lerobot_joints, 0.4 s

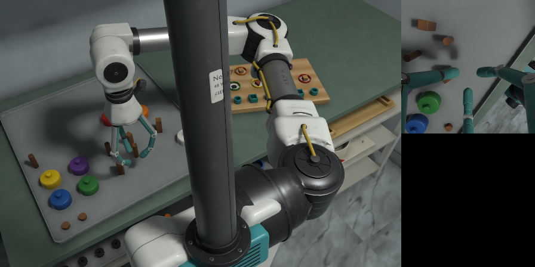R joints 104 29 -83 109 -84 98 75, 450 -15 89, 0 -1 -100, -100 -9 0, 30, tips 0 -22 199, 19 11 200, -19 11 200. Torso joints 219. Base. Camera -164 134 836, 59 -33 -74, -49 -87 0
{"j1.pos": 103.7, "j2.pos": 29.3, "j3.pos": -82.7, "j4.pos": 109.1, "j5.pos": -84.1, "j6.pos": 98.0, "j7.pos": 75.5, "grip.pos": 17, "thumb_x.pos": 0.0, "thumb_y.pos": -21.7, "thumb_z.pos": 199.3, "index_x.pos": 18.6, "index_y.pos": 10.9, "index_z.pos": 199.6, "middle_x.pos": -18.7, "middle_y.pos": 10.6, "middle_z.pos": 199.7, "t1.pos": 218.7, "forward.pos": 0.0, "left.pos": 0.0, "turn_left.pos": 0.0}

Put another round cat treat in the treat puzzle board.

{"j1.pos": 104.7, "j2.pos": 12.1, "j3.pos": -84.4, "j4.pos": 103.2, "j5.pos": -84.1, "j6.pos": 95.5, "j7.pos": 86.6, "grip.pos": 17, "thumb_x.pos": 0.0, "thumb_y.pos": -21.3, "thumb_z.pos": 199.2, "index_x.pos": 18.8, "index_y.pos": 11.3, "index_z.pos": 199.6, "middle_x.pos": -18.6, "middle_y.pos": 10.7, "middle_z.pos": 199.7, "t1.pos": 218.1, "forward.pos": 0.0, "left.pos": -0.1, "turn_left.pos": 0.0}
